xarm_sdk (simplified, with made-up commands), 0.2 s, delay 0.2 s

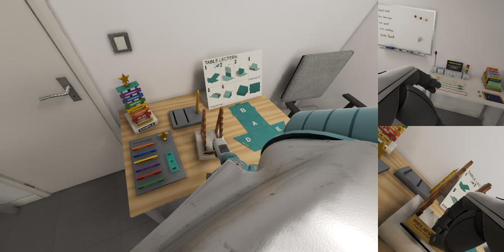R 260 -371 886, 26 -27 -93, 78 -51 36, 0, tips 15 39 124, 21 53 125, 4 54 125. L 381 484 1345, 75 14 -64, 15 -99 -4, 96, tips 15 12 123, 21 -106 124, 4 -106 125. Base. Head -42 51. Camera 90 -51 1478, 47 -42 -77, -67 -75 0
right.set_servo_cartesian([259.6, -370.9, 885.8, 158.5, 4.5, 55.2])
right.set_gripper_position(0)
right.move_thumb(15.4, 39.0, 123.9)
right.move_index(20.8, 53.3, 125.2)
right.move_middle(4.2, 53.8, 125.1)
left.set_servo_cartesian([381.2, 484.4, 1344.5, -176.3, -49.8, 6.0])
left.set_gripper_position(850)
left.move_thumb(15.1, 12.0, 123.1)
left.move_index(21.2, -105.6, 124.3)
left.move_middle(4.1, -106.2, 125.3)
base.move(0.0, 0.0, 0.0)
head.move(-41.8, 50.8)

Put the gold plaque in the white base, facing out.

right.set_servo_cartesian([259.8, -370.1, 881.0, 158.2, 4.4, 55.2])
right.set_gripper_position(2)
right.move_thumb(16.4, 48.6, 120.6)
right.move_index(20.3, 46.3, 122.4)
right.move_middle(4.4, 50.5, 123.5)
